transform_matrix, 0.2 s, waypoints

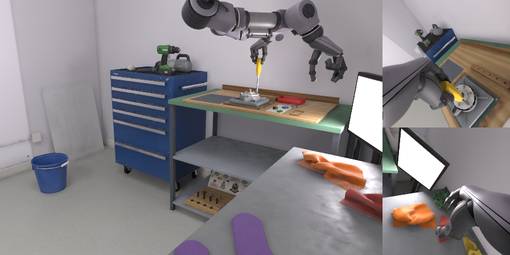R 381 -400 1120, 0 0 -100, 98 -18 0, 53, tips 15 13 124, 24 81 125, 5 81 126, -11 40 66, -27 38 59. L 456 386 1111, 4 4 -100, 49 -87 -1, 21, tips 15 -25 124, 22 -61 126, 5 -62 124, -12 -43 55, -28 -40 51. Base. Camera -215 -1330 1243, 15 95 -29, 99 -16 1
right matrix: 0.176 0.984 0.000 0.381 0.984 -0.176 0.000 -0.400 0.000 0.000 -1.000 1.120; gripper: 0.053; thumb: 0.015 0.013 0.124; index: 0.024 0.081 0.125; middle: 0.005 0.081 0.126; ring: -0.011 0.040 0.066; little: -0.027 0.038 0.059
left matrix: 0.872 0.488 0.041 0.456 0.487 -0.873 0.035 0.386 0.053 -0.011 -0.999 1.111; gripper: 0.021; thumb: 0.015 -0.025 0.124; index: 0.022 -0.061 0.126; middle: 0.005 -0.062 0.124; ring: -0.012 -0.043 0.055; little: -0.028 -0.040 0.051
base: 0.000 0.000 0.000

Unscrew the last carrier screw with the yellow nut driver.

right matrix: 0.175 0.985 -0.001 0.380 0.985 -0.175 0.001 -0.401 0.001 -0.001 -1.000 1.121; thumb: 0.015 0.012 0.124
left matrix: 0.868 0.496 0.034 0.454 0.495 -0.868 0.037 0.385 0.048 -0.015 -0.999 1.109; gripper: 0.006; thumb: 0.020 -0.063 0.108; index: 0.020 -0.042 0.117; middle: 0.005 -0.041 0.113; little: -0.027 -0.040 0.051
